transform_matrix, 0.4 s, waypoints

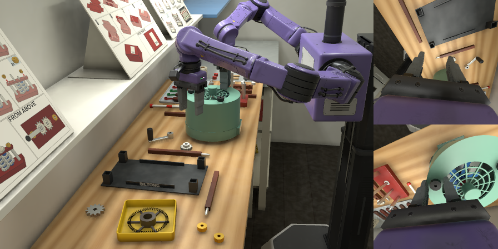R 428 -72 181, 0 0 -100, 27 96 0, 39. L 545 307 232, 0 0 -100, 79 -61 0, 55. Base. Camera 467 1473 704, 7 -91 -41, -100 -6 -3
right matrix: -0.962 0.274 0.002 0.428 0.274 0.962 -0.002 -0.072 -0.002 -0.001 -1.000 0.181; gripper: 0.039
left matrix: 0.615 0.789 0.002 0.545 0.789 -0.615 -0.004 0.307 -0.002 0.004 -1.000 0.232; gripper: 0.055
base: 0.000 0.000 0.000

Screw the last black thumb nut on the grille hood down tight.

right matrix: -0.964 0.265 0.001 0.428 0.265 0.964 -0.002 -0.072 -0.001 -0.002 -1.000 0.180; gripper: 0.000
left matrix: 0.622 0.783 0.000 0.544 0.783 -0.622 0.000 0.308 0.000 0.000 -1.000 0.231
base: -0.001 0.000 0.001
